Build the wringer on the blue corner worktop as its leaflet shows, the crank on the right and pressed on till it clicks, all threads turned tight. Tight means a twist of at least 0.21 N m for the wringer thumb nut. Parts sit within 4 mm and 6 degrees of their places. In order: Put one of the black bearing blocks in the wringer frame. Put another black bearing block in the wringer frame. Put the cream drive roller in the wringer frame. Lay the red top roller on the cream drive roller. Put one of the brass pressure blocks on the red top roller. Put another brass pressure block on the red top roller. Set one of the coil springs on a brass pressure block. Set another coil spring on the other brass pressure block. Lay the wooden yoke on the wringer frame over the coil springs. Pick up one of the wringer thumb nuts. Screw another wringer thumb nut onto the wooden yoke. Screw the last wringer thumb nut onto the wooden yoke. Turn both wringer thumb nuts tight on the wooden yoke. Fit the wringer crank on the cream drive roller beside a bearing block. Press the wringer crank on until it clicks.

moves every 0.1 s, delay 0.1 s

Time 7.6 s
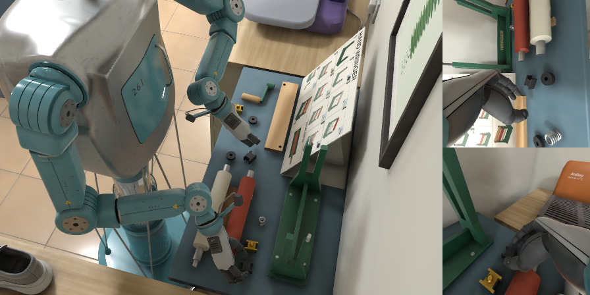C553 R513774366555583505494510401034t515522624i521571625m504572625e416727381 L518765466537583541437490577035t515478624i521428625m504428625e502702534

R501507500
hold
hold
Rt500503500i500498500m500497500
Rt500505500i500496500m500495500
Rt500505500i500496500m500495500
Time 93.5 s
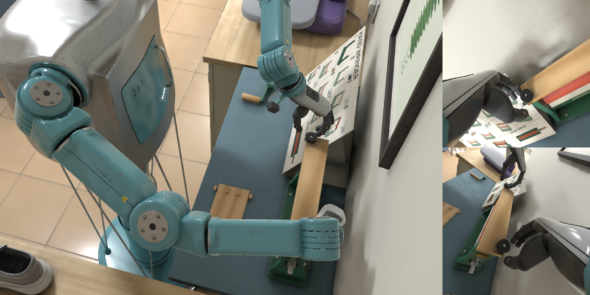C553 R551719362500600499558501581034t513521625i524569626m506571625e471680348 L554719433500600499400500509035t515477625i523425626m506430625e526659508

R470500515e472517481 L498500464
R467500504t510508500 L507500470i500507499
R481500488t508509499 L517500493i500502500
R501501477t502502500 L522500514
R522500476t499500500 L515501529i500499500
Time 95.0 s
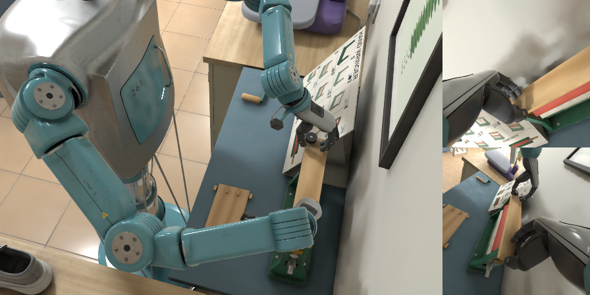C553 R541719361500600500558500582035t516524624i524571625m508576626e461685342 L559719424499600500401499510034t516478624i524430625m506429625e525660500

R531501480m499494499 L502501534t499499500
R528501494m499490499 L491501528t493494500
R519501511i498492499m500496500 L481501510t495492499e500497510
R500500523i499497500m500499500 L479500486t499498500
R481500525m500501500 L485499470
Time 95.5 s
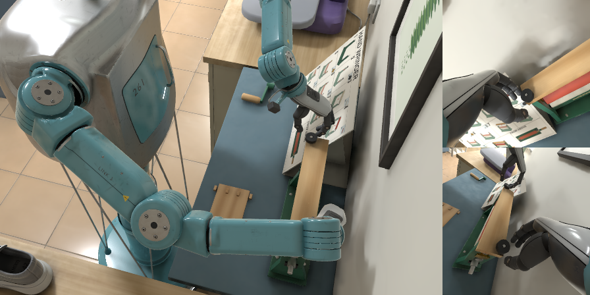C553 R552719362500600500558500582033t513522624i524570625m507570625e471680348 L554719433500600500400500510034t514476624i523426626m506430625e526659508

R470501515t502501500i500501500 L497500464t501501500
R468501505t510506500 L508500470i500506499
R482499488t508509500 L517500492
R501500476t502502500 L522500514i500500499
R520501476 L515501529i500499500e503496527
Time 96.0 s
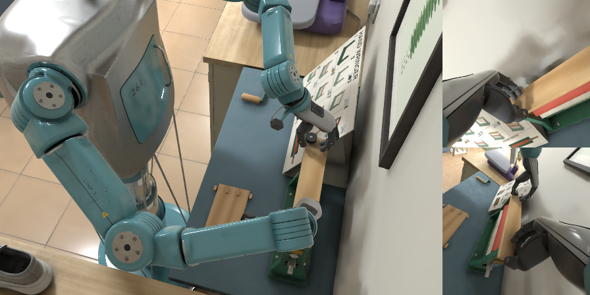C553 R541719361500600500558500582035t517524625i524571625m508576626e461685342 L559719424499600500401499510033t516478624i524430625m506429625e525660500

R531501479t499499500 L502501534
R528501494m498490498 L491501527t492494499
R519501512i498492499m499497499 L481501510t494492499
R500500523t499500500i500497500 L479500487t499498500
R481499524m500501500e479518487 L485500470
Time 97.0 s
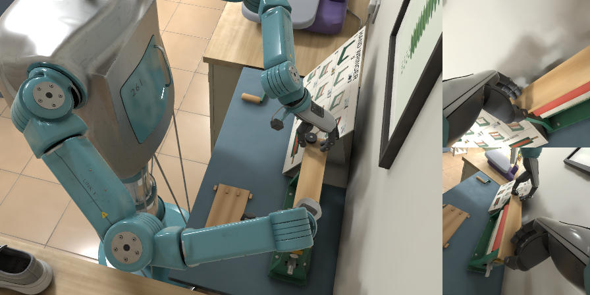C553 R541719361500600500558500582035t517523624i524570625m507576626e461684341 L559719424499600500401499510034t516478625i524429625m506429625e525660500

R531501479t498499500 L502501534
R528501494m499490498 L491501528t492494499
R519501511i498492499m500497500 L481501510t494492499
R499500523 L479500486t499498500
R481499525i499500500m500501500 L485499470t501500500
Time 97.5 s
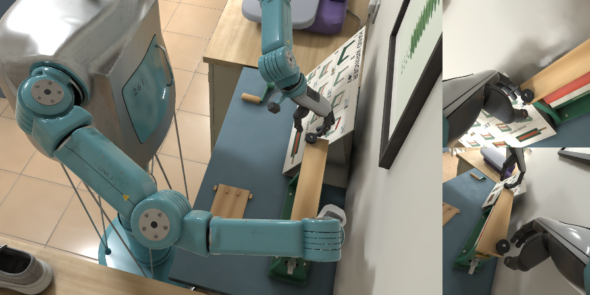C553 R552719362500600500558500582033t513522624i524570625m506570625e471680348 L554719433500600499400500510034t514477624i523426626m506430625e526660508

R470501515t502501500i500501500 L497500464
R468501505t511506501 L508500470i500506499e497500472
R481499489t510509500 L517499493i500501500e499498491
R501499476t502503500 L522499514e502496510
R521501475t499500500 L515501529
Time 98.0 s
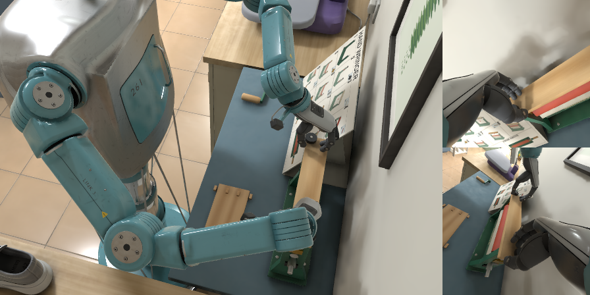C553 R541719361500600500558500582035t517524624i524571625m507576626e461685342 L559719424499600500401499510034t516478625i524429626m506429625e525660500

R530501479 L503501532
R516501495m499490498 L495501515t492494499
R498502512i497491499m500496500 L490502491t493492499
R491501512i498494499m500499500 L489501485t498497500
R495499504i500499500m500501500 L494499493t501498500
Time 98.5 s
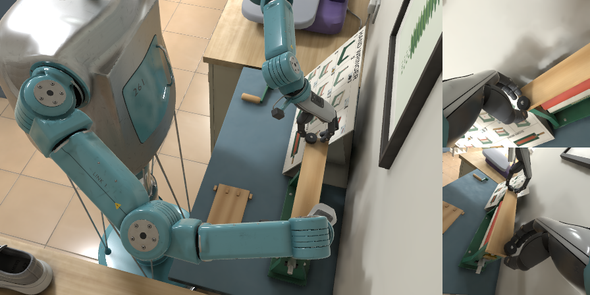C553 R546720360500600500558500581032t515523625i523570625m506570625e466683344 L556720428499600499401499510033t513477624i524429626m506430625e526660504

Lt502500500
hold
Lt501501500
hold
R499500499 L499500499
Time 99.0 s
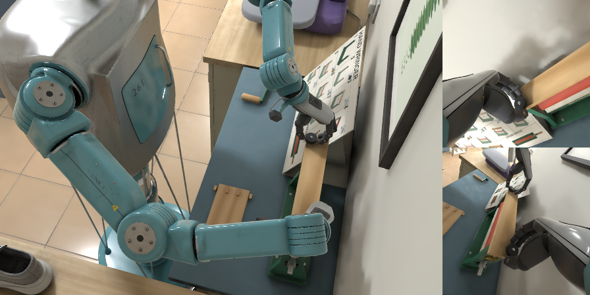C553 R546720360500600500558500581033t515523625i524571625m506571625e466683344 L556719428499600500401499510033t515477624i524429626m506430625e526660504

L500500499
hold
hold
hold
R501500500t500506500i500495500m500495500 L499500501t500495500i500506500m500505500
R501499500
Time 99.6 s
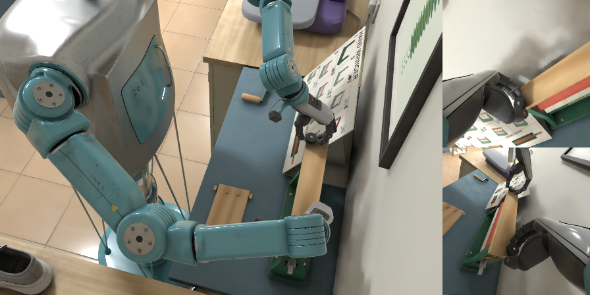C553 R546720360500600500558500581030t515524625i524569625m506570625e466683344 L556719428499600500401499510031t515476624i524431626m506431625e526660504

Rt500506500i500495500m500495500 L499500501t500495500i500506500m500505500
Rt500502500i500500499m500501500 Lt501500500i500502500m500501500
Rt501513496i499493498m500494498 Lt501487497i499508498m500506498
Rt502526490i498486496m500488495 Lt502474491i498514495m499513494
Rt504534485i497481494m499482492 Lt503466486i497519493m499518492
Lt503470488i497516494m499516493
Rt503532486i497481494 Lt503469487i497517494m499517493
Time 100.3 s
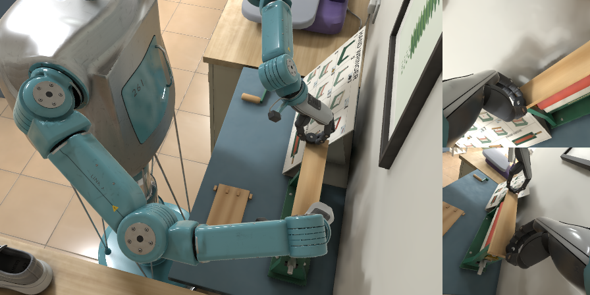C553 R546720360500600500558500581020t516531624i524567625m505566625e466683344 L555720428499600499401499510021t516470624i524436625m506434625e526660504

R500499500500501500500 Lt503468486i497518493m499518492
R500499500500505500500 L500500501500505500500
R500499500500510500500 L500500501500510500500
R500499500500512500500 L501499502500511500500
R500500500500512500500 L501499502500512500500
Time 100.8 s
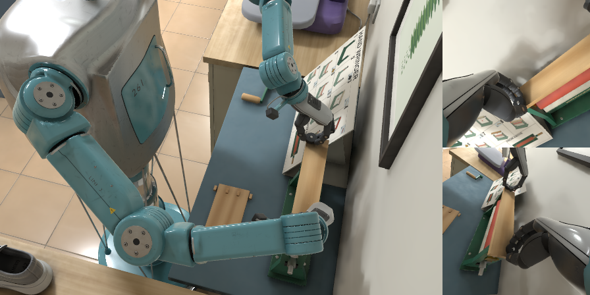C553 R546720360500600500567500574020t514531624i525566625m505566625e463685343 L555720428499600500402499521020t518470624i524436625m504435625e526660506

R501500500500512500500e491502494 L501500501500512500500t500468486e500495510
R501499500500512500500 L501500501500512500500
R501499499500513500500 L501499501500512500500
R501500499500512499500t509533486 L501499501500512500500t497468486
R501499498500509499500 L501499501500509500500
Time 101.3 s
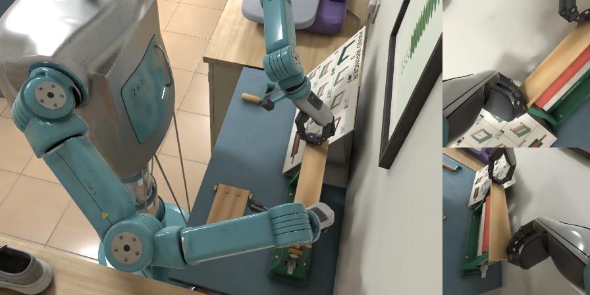C553 R546720361500600500581500558019t510531624i525564625m505566625e459687341 L555720428499600500409499542020t519470624i524436625m504435625e526659511

R501499498500507500500 L501500501500506500500
R501499498499506500500t511533485m500483493 L501500501500505500500
R501499498499505500500 L501499501500504500500t496468486
R501500498500505500500 L501499501500504500500
R501500498500505500500t513533485 L501499501500505500500
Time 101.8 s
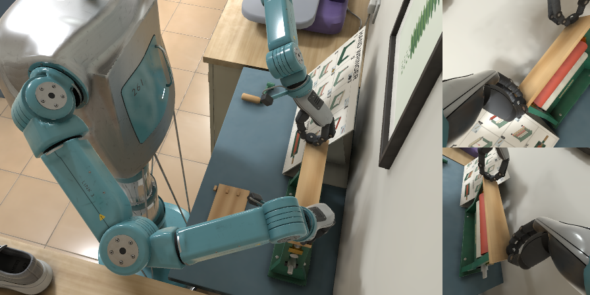C553 R546720361500600500586500550019t510531624i525564625m506566625e457687340 L555719428499600500413499550020t519470624i524436625m504435625e526659513

R501499498500505500500 L501500501500505500500t495468486
R501499498499505500500 L501500501500504500500
R501500498499505500500 L501499501500504500500
R501500498500505500500t513533485i496482493 L501499501500504500500
R501499498500505500500 L501500500500504500500t495468486m502517493
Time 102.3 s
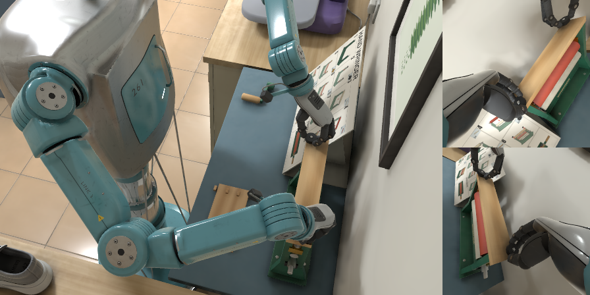C553 R546720361500600500590500544019t511531624i525564625m506566625e457688340 L555719428499600500417499556020t517470624i524436625m504435625e526659514

R501499498500505500500 L501500500500505500500
R500500500500499500500t514534484 L500500500500499500500
hold
hold
Rt515534484i495482493
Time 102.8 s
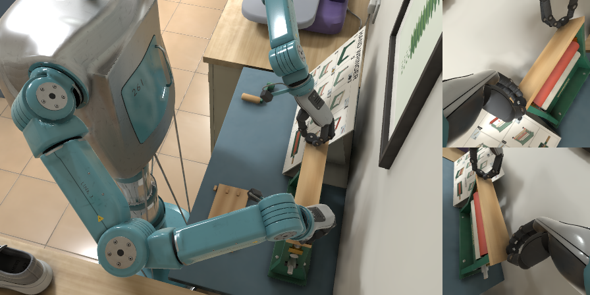C553 R546720361500600501590499544019t512531624i526564625m506566625e457688340 L555720428499600500417499556021t514471624i524436625m507435625e526659514

hold
Rt510523492i497488496m499488495 L500500500500502500500
Rt502506499i500497499m500497499 L500500500500507500500
Rt499500500i501500500m500501500 L500500500500511500500
Rt500499500i501501500m501501500 L500500500500513500500
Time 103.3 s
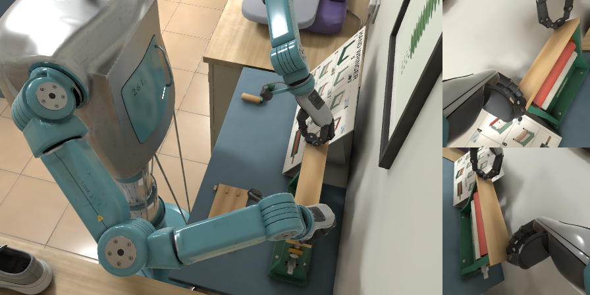C553 R546719361500600501590500544022t511529624i525565625m506567625e457688340 L555720428499600500422500563020t514471624i524436625m507435625e526659516

Rt501499500i500502500m500502500 L500500500500513500500
Rt501498500i500502500m500502500 L500500500500513500500t500468486i497518494m499517493
Rt502492500i499507500m500507500 L500500500500512500500
Rt503490500i499509500m500507500 L500500500500509500500
Rt502493500i499506500m500504500 L500500500500506501500
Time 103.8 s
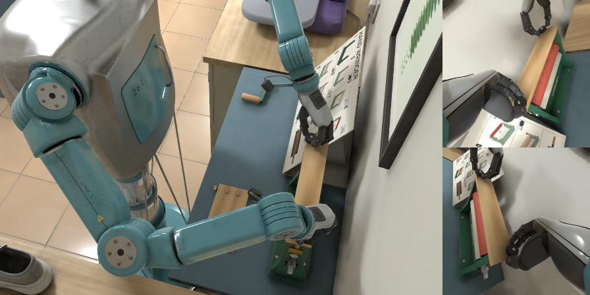C553 R546719361500600501590500543037t513521624i525573625m506574625e457688340 L556720429500600500436500577020t515471624i524436625m507435625e525659518

Rt502498500i499502500 L500500499500505501500
Rm500499500 L499500499500505500500
L500500500500499500500
hold
hold
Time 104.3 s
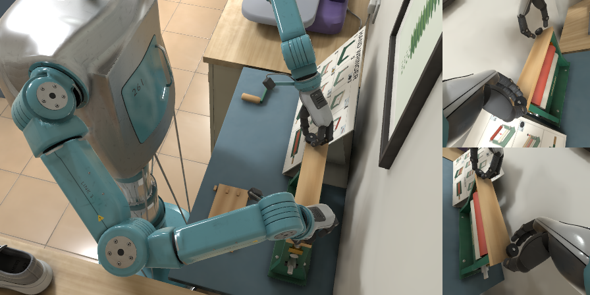C553 R546720361500600501590500543040t515519624i524575625m506574625e456688340 L556719429499600500437499578020t516471624i524436625m507436625e525659518

hold
hold
L500500500500506500500
L500500500500511500500
L500500500500513500500
L500500500500512500500
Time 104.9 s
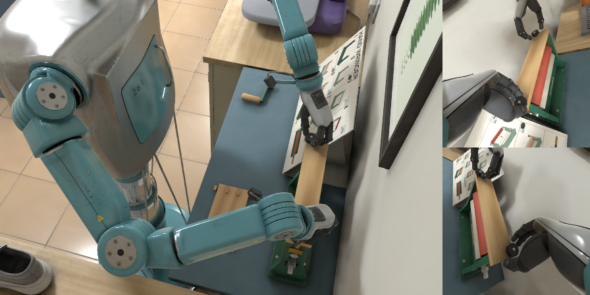C553 R546720361500600501590500543040t515519624i524575625m506574625e457688340 L556719429499600500447499585020t517471624i524435626m507436625e525659519

L500500499500510500500
L499500499500507500500t495467485m499514493
L499500500500505500500
L499500500500505500500
L499500499500505500500
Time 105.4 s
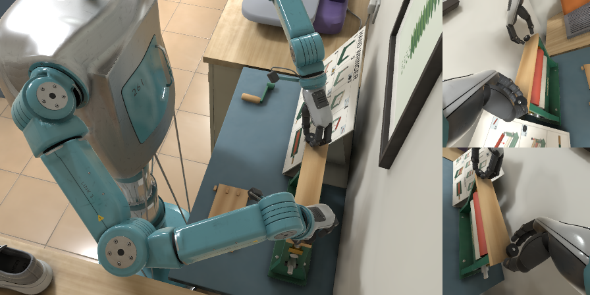C553 R546720361500600501590500543040t515519624i524575625m506574625e457688340 L556720429499600500457499590020t518471624i524435626m505437625e525659519

L500500499500505500500
L500500500500499500500t493467485
hold
hold
hold
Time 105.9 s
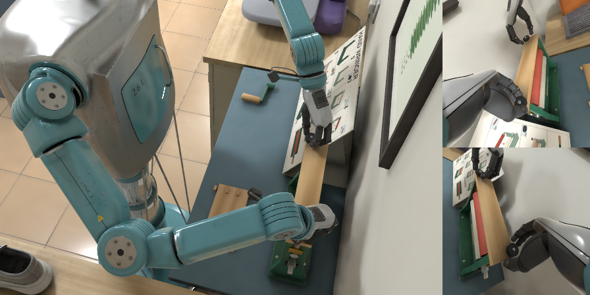C553 R546720361500600501590500543040t515519624i524575625m506574625e456688340 L556720429499600500456500590020t518471624i524435626m505437625e525659519

hold
R499483500501499500500 Lt495480493i498512496m500509496
R495468501502498500500 Lt499496499i500502499m500502499
R480473506506493500500 Lt500501500i500499500m500499500
R463489511511488500500 L500497500t500501500i500499500m500498500
R449502515512484498500 L499483500500502500500t499501500i500498500m500498500
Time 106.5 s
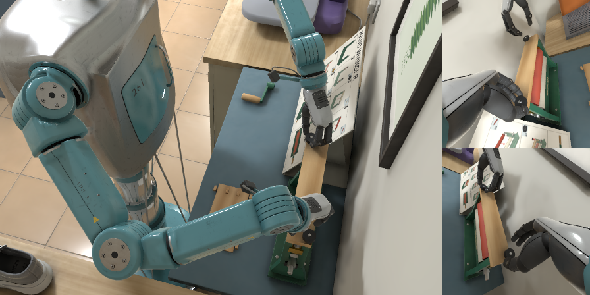C553 R538710364500600509585495552040t515519624i524575625m506574625e452687336 L556719429499600500457499590025t519473624i524433626m505435625e525659519

R441509518512483496500 L498470503501503500500t499502500i500498500m500498500
R438513521510485495500 L494475518503507501500t498507500i500494500m500493500
R439515522508487495500 L490490533504512503500t498508500i500493500m501492500
R443515522507489496500 L486506546505515504500t498506500
R448514521505492497500 L482519552504517505500m501497500
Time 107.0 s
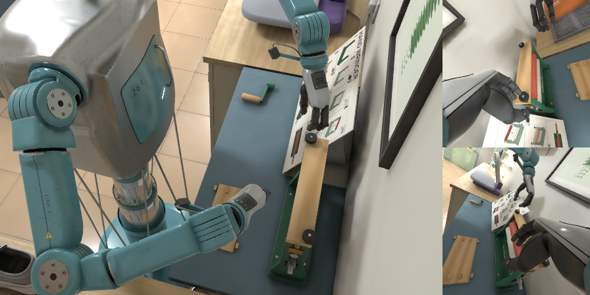C553 R507716375505597526568478570040t515519624i524575625m506574625e423693329 L552711441497600506472494596039t516481624i524426626m506427625e523656529

R459511516503495498500m500501500 L480527552503518506500t499501500e486513536
R472508511502496499500 L479532551502518507500e485514532
R486504506 L480536549501517507500e484515529
L481538547500516506500
L482539546499515505500
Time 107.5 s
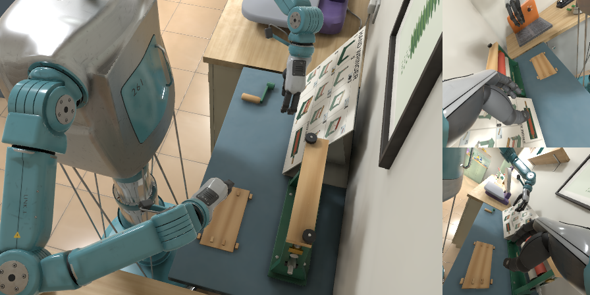C553 R494719380506596529564474573041t515519624i524575625m506575625e410690328 L541728468489599510505490599041t516482624i524425626m506426625e515663547

R500501500 L482539546499513505500
L483539546498511505500
L485539547498510504500
L487539548498510503500
L488538548498509503500
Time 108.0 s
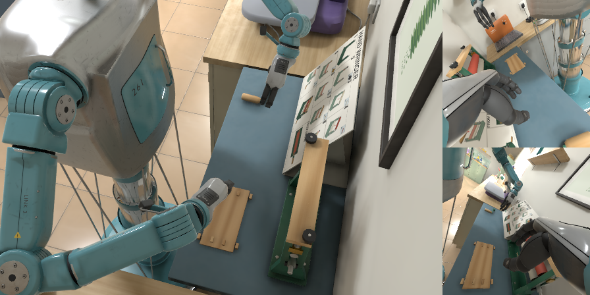C553 R494719380506596529564474573041t515519624i524575625m506575625e411691328 L532749493483598509526495596041t516482624i524425626m506426625e505671557

L490535546498507503500e490508508
L493530543498506502500
L496523534499505501500
L497516524499503501500
L499508512
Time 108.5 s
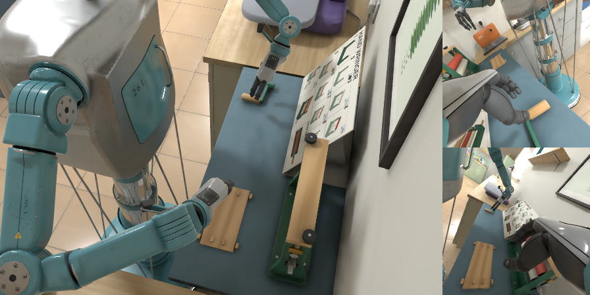C553 R494719380506596529564474573041t515519624i524575625m506575625e411691328 L529764514480598507535500594041t516482624i524425626m506426625e501676560

hold
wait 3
L500500500
hold
L501500500
hold
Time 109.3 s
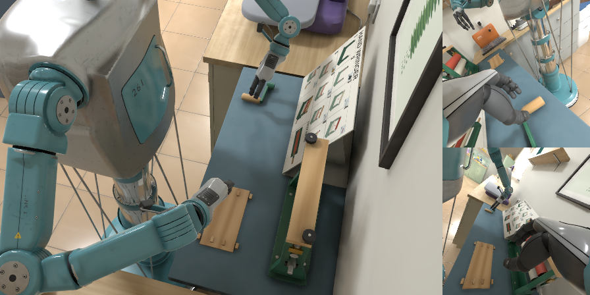C553 R494719380506596529564475573041t515519624i524575625m506575625e411691328 L529764515480598507536500593041t516482624i524425626m506426625e501676560

hold
hold
L496510500
L492520501
L492524501
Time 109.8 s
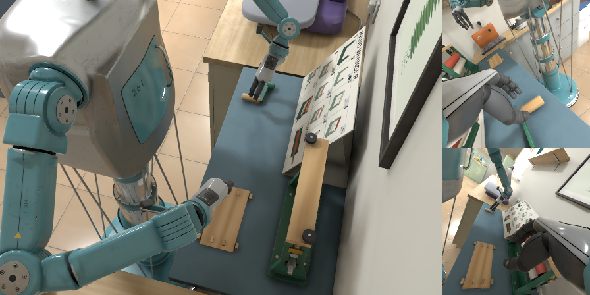C553 R494719380506596529564474573041t515519624i524575625m506575625e411691328 L527768515480598507536500593041t516482624i524425626m506426625e501678559

L494522501
L496518501500500499500
L497513501
L498507500
hold
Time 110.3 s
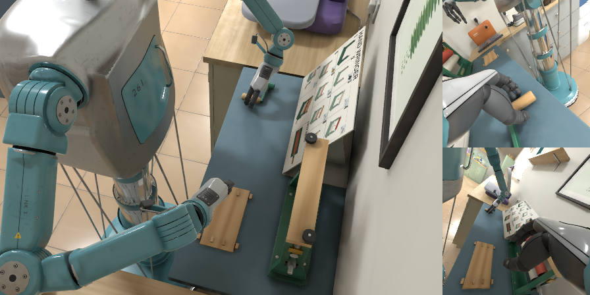C553 R494719380506596529564475573041t515519624i524575625m506575625e411691328 L525777515481598507535500593041t516482624i524425626m506426625e500683557

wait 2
Lt499495500i500506499m500504500
hold
Lt500495500i500505500m500504500
Lt500496500i500504500m500504500
Lt500496500i500504500m500504500
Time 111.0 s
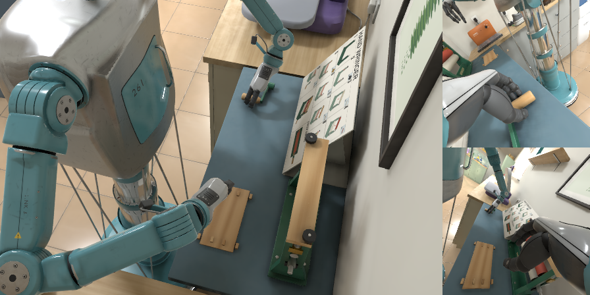C553 R494719380506596529564475573041t515519624i524575625m506575625e411691328 L525777515481598507535500593030t515476624i524432625m506431625e500683557

Lt500496500i500505500m500504500
Lt500496500m500504500
Lt500496500i500504500m500504500
Lt500501500i499500500m500504500
Lm500502500
Lt501486496i499506498m500505498
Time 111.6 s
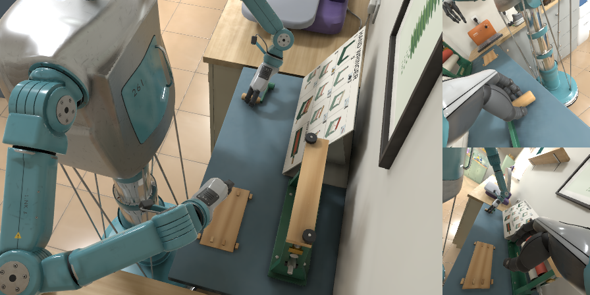C553 R494719380506596529564474573041t515519624i524575625m506575625e411691328 L525777515481598507535500593022t515473624i523436625m506437625e500683557

Lt503473491i498513496m500511495
Lt504464485i498518494m499516492
L500500500t504466486
L500497500m499516492
L500491500t504467485i497518493
L500482498502497501500
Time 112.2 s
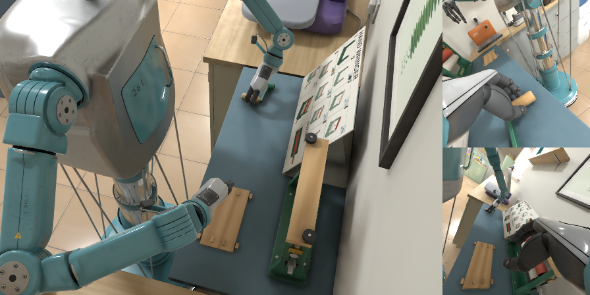C553 R494719380506596529564475573041t515519624i524575625m506575625e411691328 L525775515481598507535500594018t515470624i525438625m507437625e500682558

L500471494504491504500e500480510
L500468485506485506500
R500501500 L499472473508480508500
L496479464509478510500
L495484458509476511500
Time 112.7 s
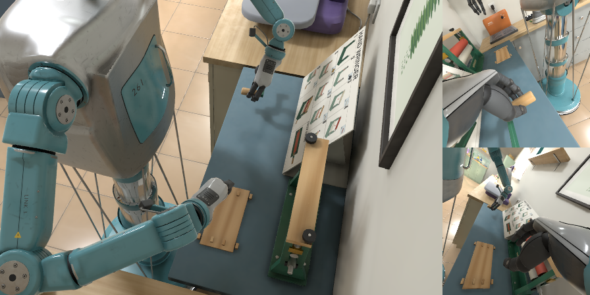C553 R494719380506596529564475573041t515519624i524575625m506575625e411691328 L524761505467594512508490599017t515470624i525438625m507437625e501674560

L494487455508476511500
L494487453506475511500
L493488453506475511500e514497486
L493490452505475511500e515496484
L493490451504475512500
